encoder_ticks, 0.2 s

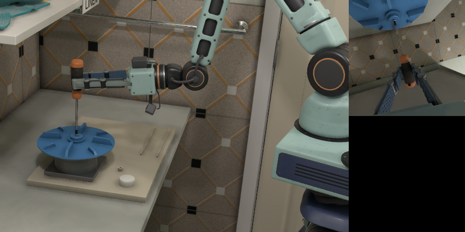R joints 8 39 14 133 157 72 -6, 610 157 265, 88 45 -13, -46 89 -2, 32. Torso joints 424. Base. Camera -207 1276 752, 41 -83 -38, -88 -47 7
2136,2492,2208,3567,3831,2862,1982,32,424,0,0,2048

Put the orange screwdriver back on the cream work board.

2133,2486,2212,3571,3848,2856,1983,0,424,0,0,2048
